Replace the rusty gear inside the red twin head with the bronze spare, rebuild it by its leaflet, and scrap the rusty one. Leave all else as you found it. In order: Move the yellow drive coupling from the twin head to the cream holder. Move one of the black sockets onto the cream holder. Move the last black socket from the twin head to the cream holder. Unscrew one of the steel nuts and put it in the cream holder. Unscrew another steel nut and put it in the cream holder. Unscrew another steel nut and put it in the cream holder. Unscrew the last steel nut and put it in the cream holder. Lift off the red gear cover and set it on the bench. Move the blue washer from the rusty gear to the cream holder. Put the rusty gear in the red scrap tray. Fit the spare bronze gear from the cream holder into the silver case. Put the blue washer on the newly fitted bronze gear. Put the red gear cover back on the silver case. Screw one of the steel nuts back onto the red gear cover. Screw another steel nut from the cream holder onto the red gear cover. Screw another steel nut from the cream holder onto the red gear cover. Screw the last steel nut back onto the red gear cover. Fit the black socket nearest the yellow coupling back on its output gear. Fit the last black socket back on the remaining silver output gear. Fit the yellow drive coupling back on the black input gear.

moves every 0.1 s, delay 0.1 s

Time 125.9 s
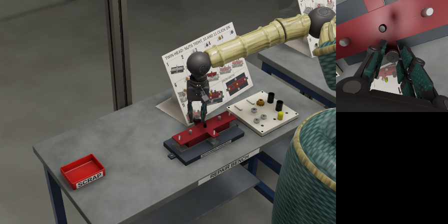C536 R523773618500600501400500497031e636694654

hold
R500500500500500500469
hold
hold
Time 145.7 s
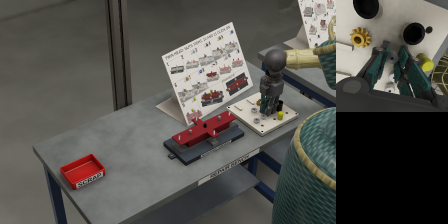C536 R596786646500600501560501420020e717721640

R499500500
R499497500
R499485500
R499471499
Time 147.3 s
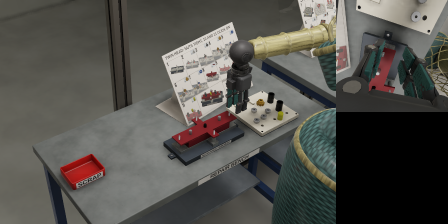C536 R558765623500600501560500420038e674706655

R455500472e446492503
R455500472e446493501
R455500472e445493498
R457503473e448495496
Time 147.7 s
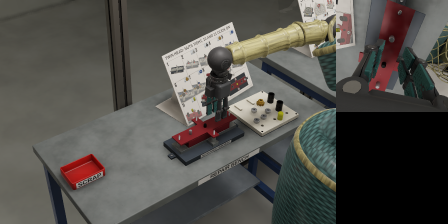C536 R538765611500600501560500420038e650702657

R465507478e459499496
R476509484e471503497
R488506493
R497502498
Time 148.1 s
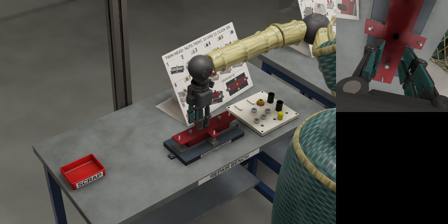C536 R523768601501600501560500420038e631701655

hold
hold
R500500500500500500536
hold
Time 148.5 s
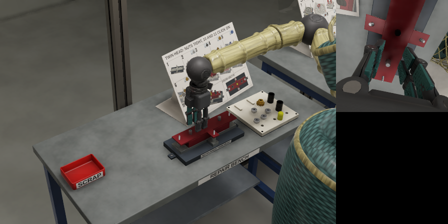C536 R522768601500600501560501420038e630701655

hold
hold
hold
hold
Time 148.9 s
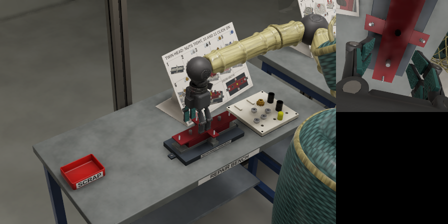C536 R522768601500600501560501420074e630701655

R500502500
R500514500
R499526499e497513502
R499523499e497513502
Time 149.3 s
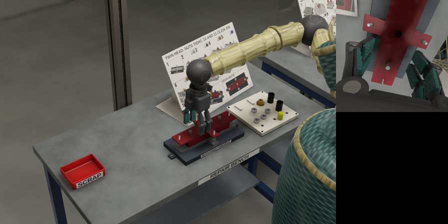C536 R522772601500600501560501420074e630702655

R499514499
R500506499
hold
hold
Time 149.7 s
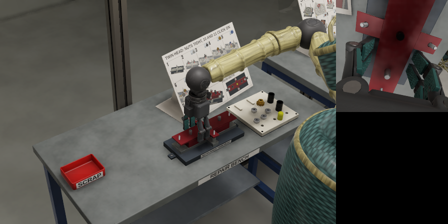C536 R522778601500600501560500420074e628706656

R500499500500500500460
R500499499500500500460
R500499499500500500460
R500500500500500500460
R500499500500500500490
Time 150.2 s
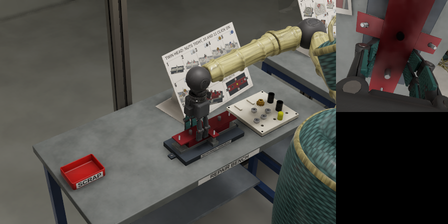C536 R522778601500600501560500420056e628706656

R500496500500500500490
R500492500501500500490
R500485499
R500480499e501492499
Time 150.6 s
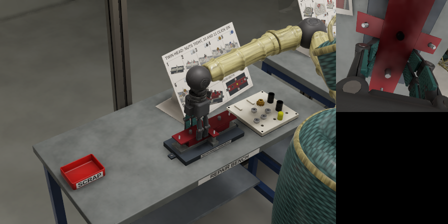C536 R522777601500600501560501420056e629705656

R500471499e503490499
R498466499
R492470493
R484480484
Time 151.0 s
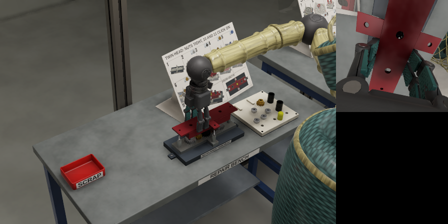C536 R522765601499600501560501420056e630700655

R473489475e465493491
R466494469e456495488
R463497466e452495485
R462498464e452496483
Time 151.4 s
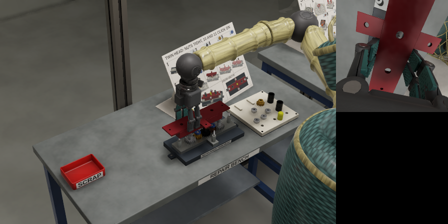C536 R511760591500600501560501420056e616696651

R462499464e453497481
R462499465e454497479
R461498464e455497477
R462498464e456497475
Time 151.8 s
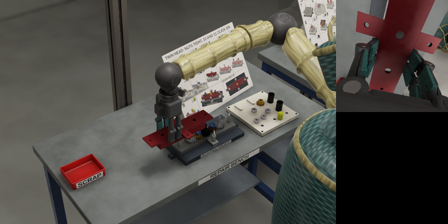C536 R495760576500600501560501420056e595695643

R462498465e457498473
R462499465e459499472
R463502465e461500471
R465507467e463504471
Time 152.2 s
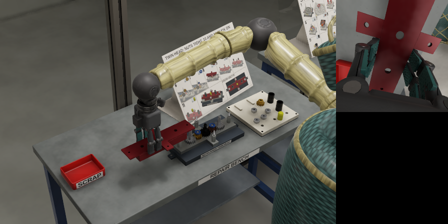C536 R478760560500600501560501420056e575694631

R470518473e468512476
R478531479
R487540488
R494541494e490522496
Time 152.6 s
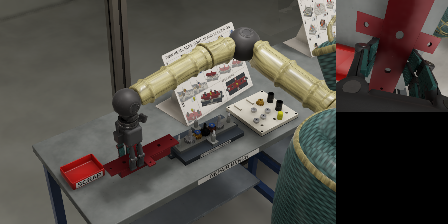C536 R465768548500600501560501420056e561699620

R498535498e494523500
R500528500
R500519501
R501511500
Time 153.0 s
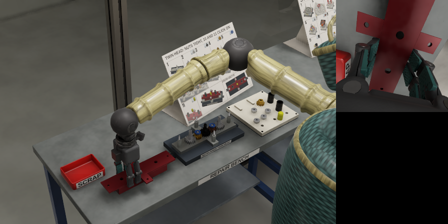C536 R463784546500600501560501420056e557707619

R501504500
hold
hold
R501502501500500500517
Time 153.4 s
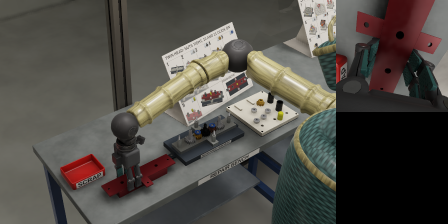C536 R463787546500600501560501420056e557708619

hold
R500501500
hold
R500494499
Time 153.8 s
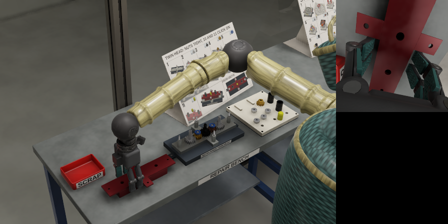C536 R463787546500600501560501420073e557709620

R500485499
R502473501e504487501
R504461504e509481504
R511457511e515479509
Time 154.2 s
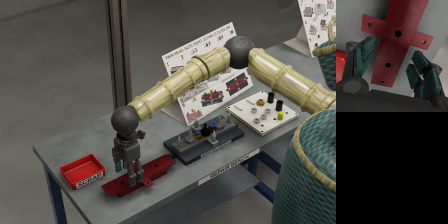C536 R464779547500600501560501420074e558705619

R521463518e524481517
R530475527e531487524
R536489533e538491529
R540497536e542497531
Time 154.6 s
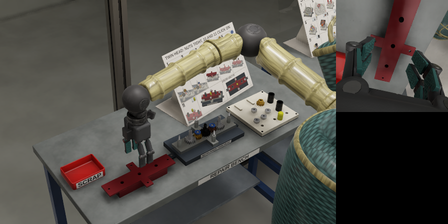C536 R474765556499600501560501420073e568697626

R541500536e545499531
R541500537e546500529
R541501537e547502527
R541501537e548503525
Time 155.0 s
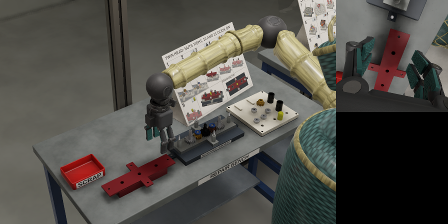C536 R491765571499600501560501420073e587696639

R541501537e550503523
R541501536e550503520
R541501536e551504518
R541500536e552505516
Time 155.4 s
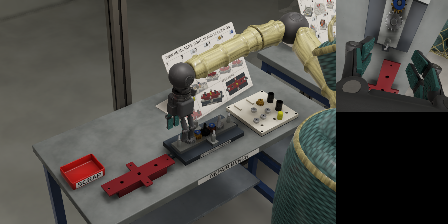C536 R509765587499600501560501420073e609697649

R541500536e552505513
R540500536e552504510
R540501536e553505508
R537504532e548508506
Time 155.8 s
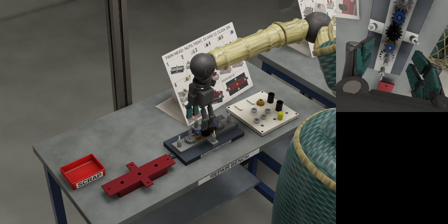C536 R527765603499600501560501420073e633699655

R529507525e537510504
R517508515e522506502
R506504506
R501500501
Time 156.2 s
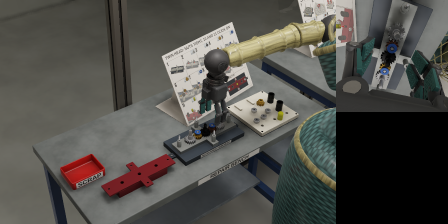C536 R538768612499600501560501420074e650703657

hold
hold
R500500500500500500464
R499500499
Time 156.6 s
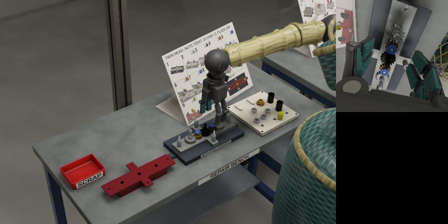C536 R538768613500600501560501420073e650702657

hold
hold
hold
hold
R500507499
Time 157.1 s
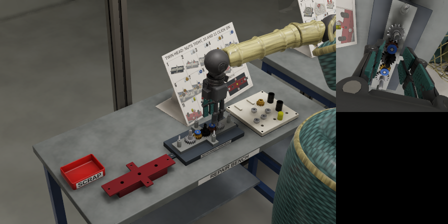C536 R538768612500600501560501420037e650702657

R499520499
R499525499e497512502
R500519500e497511501
R500510500e500506501
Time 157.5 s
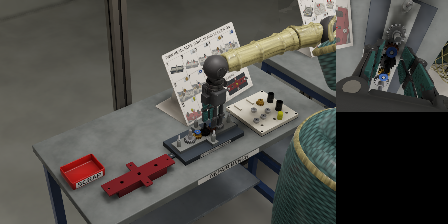C536 R537774612500600501560501420037e649705657

R500502499
hold
hold
hold
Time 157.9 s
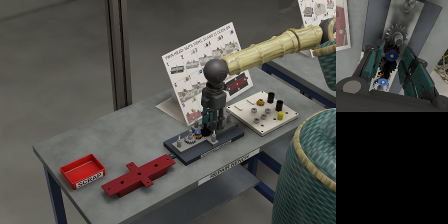C536 R537777612500600501560501420037e649707658

R500500500500500500462
hold
hold
hold
hold
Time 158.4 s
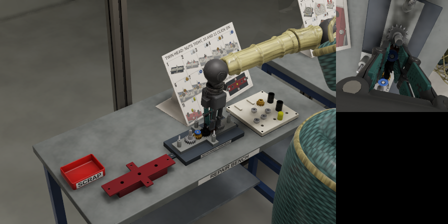C536 R538777612500600501560501420018e649707658

hold
R500497499
R500493499
R500486499
R499479500
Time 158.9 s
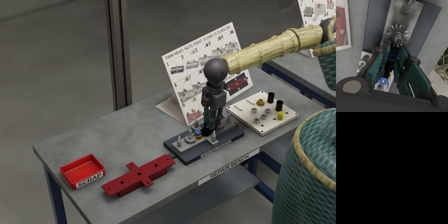C536 R538776612500600501560501420018e649706657

R503478503e506493499
R511482508e515497499
R522489516e528500499
R531494523e539503498
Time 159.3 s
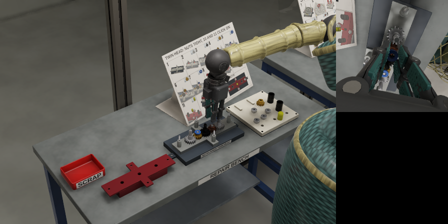C536 R540767614500600501560501420018e653703657

R536497527e546507497
R538499529e548508495
R539500529e547509493
R539501529e546509491
